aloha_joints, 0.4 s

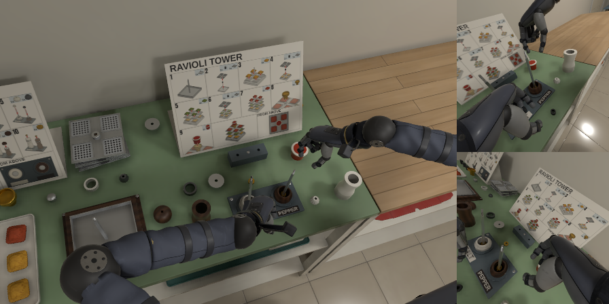R joints 97 60 -101 109 84 -47 35, 538 -183 149, -11 21 -97, 92 38 -2, 19, tips 15 23 124, 15 71 125, 6 43 74, -10 40 66, -21 39 59. L joints 96 32 -115 122 45 -37 93, 421 -33 82, -20 -35 -92, -87 50 0, 16, tips 15 -25 124, 15 -68 125, 6 -44 74, -10 -40 66, -21 -39 60. Torso joints 708. Base. Camera 158 266 1015, 46 -24 -85, -35 -93 7
[1.669, 0.565, -2.007, 2.133, 0.778, -0.644, 1.616, 0.17, 0.015, -0.025, 0.124, 0.015, -0.068, 0.125, 0.006, -0.044, 0.074, -0.010, -0.040, 0.066, -0.021, -0.039, 0.060, 1.693, 1.039, -1.760, 1.911, 1.470, -0.821, 0.613, 0.20, 0.015, 0.023, 0.124, 0.015, 0.071, 0.125, 0.006, 0.043, 0.074, -0.010, 0.040, 0.066, -0.021, 0.039, 0.059, 0.708, 0.000, 0.000, 0.000]

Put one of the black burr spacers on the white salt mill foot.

[1.643, 0.458, -2.067, 1.989, 0.837, -0.444, 1.507, 0.17, 0.015, -0.025, 0.124, 0.015, -0.068, 0.125, 0.006, -0.044, 0.074, -0.010, -0.040, 0.066, -0.021, -0.039, 0.059, 1.694, 1.039, -1.760, 1.911, 1.470, -0.821, 0.614, 0.19, 0.015, 0.022, 0.124, 0.015, 0.071, 0.125, 0.006, 0.043, 0.074, -0.010, 0.040, 0.066, -0.021, 0.039, 0.059, 0.708, 0.000, 0.000, 0.000]
